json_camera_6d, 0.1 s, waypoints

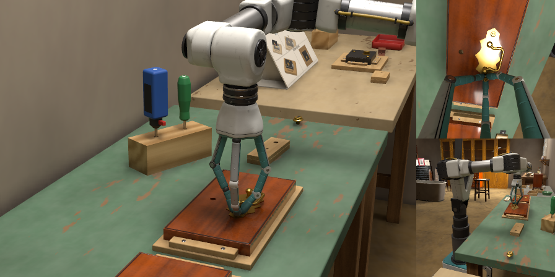R 54 127 1258, 0 94 33, 75 22 -62, 2, tips 0 -8 199, 7 3 199, -6 3 198. Base. Camera 1428, 1 -94 -33
{"arm": {"position": [0.054, 0.127, 1.258], "rotation": [0.659, -0.247, 0.711, 0.752, 0.220, -0.621], "gripper": 0.002, "thumb": [0.000, -0.008, 0.199], "index": [0.007, 0.003, 0.199], "middle": [-0.006, 0.003, 0.198]}, "base": [0.000, 0.000, 0.000]}

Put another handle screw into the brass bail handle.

{"arm": {"position": [0.054, 0.128, 1.258], "rotation": [0.652, -0.248, 0.717, 0.758, 0.225, -0.612], "gripper": 0.000, "thumb": [0.000, -0.006, 0.198], "index": [0.004, 0.002, 0.197], "middle": [-0.005, 0.002, 0.197]}, "base": [0.000, 0.000, 0.000]}
